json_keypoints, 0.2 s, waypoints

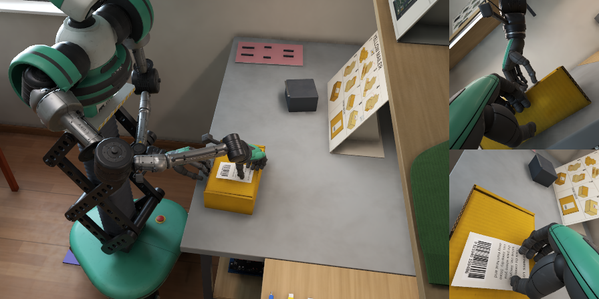R 528 5 892, 0 0 -100, 15 99 0, 36, tips 15 21 124, 21 72 125, 4 73 125, -12 73 121, -28 75 109. L 390 -27 848, 77 15 -61, -61 -10 -79, 24, tips 15 -28 124, 21 -66 125, 4 -66 125, -13 -67 122, -27 -68 109. Base. Camera 868 -988 2000, -28 66 -70, 93 38 -1
{"right": {"points": [528.0, 5.0, 1012.1, 524.4, -22.8, 892.1, 532.6, 32.9, 892.1], "thumb": [14.7, 21.1, 124.3], "index": [21.3, 72.1, 125.3], "middle": [3.9, 72.7, 125.3], "ring": [-12.2, 73.4, 121.4], "little": [-27.6, 75.0, 109.2]}, "left": {"points": [297.4, -45.3, 922.2, 377.0, -28.9, 831.2, 403.6, -24.6, 865.7], "thumb": [15.0, -27.6, 124.1], "index": [21.1, -66.5, 125.2], "middle": [4.2, -66.3, 125.2], "ring": [-12.7, -66.6, 121.7], "little": [-27.4, -68.4, 109.4]}, "base": [0.0, 0.0, 0.000]}

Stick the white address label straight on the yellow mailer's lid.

{"right": {"points": [493.4, -2.7, 1006.4, 489.3, -31.3, 886.5, 497.4, 24.9, 886.3], "thumb": [14.7, 21.3, 124.6], "index": [21.3, 72.2, 125.3], "middle": [3.9, 72.9, 126.0], "ring": [-12.2, 73.7, 121.4], "little": [-27.4, 74.6, 109.5]}, "left": {"points": [298.6, -45.4, 922.6, 377.1, -29.0, 830.6, 404.6, -24.6, 865.7], "thumb": [14.6, -27.0, 123.9], "index": [21.1, -65.8, 125.3], "middle": [4.3, -65.6, 125.2], "ring": [-12.6, -66.3, 121.7], "little": [-28.2, -67.6, 109.3]}, "base": [-0.1, -0.4, 0.000]}
